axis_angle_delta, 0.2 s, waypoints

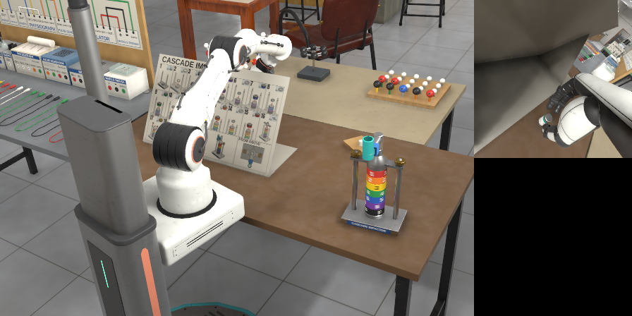R 642 349 72, 0 -1 -100, -58 81 0, 35, tips 22 38 176, 33 94 178, 9 94 178, -14 57 94, -31 56 85. Base. Camera -731 -1100 1083, 57 63 -52, 71 -70 -7

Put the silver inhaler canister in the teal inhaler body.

position: 0.0 0.0 -1.1; rotation: -0.01 -0.88 -0.47 0.3; gripper: 2.7; thumb: 0.0 0.4 0.0; index: 0.0 -0.4 0.0; middle: 0.0 -0.5 0.0; ring: 0.0 0.0 0.0; little: 0.0 0.0 0.0
base: 0.0 0.0 0.0
